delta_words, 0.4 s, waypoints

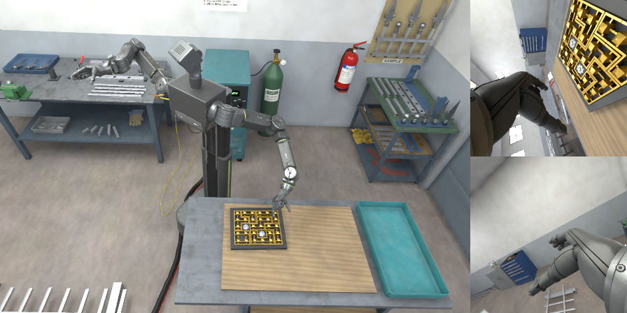R -692 774 1245, -37 23 -90, -93 -14 35, 81, tips 13 -10 103, 18 89 104, 3 90 105, -11 90 102, -24 88 86. L 282 1276 860, 24 64 -73, 95 -1 31, 52, tips 12 5 105, 12 -83 105, 5 -36 62, -8 -34 55, -18 -33 50. Base. Camera 1446, 3 71 70, 100 -4 0

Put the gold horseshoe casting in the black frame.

R right 0 L right 26 up 1 away 31 tipnear 2 ccw 7 tipright 1 close 1t500500500i500500500m500500499r500500500l501500500
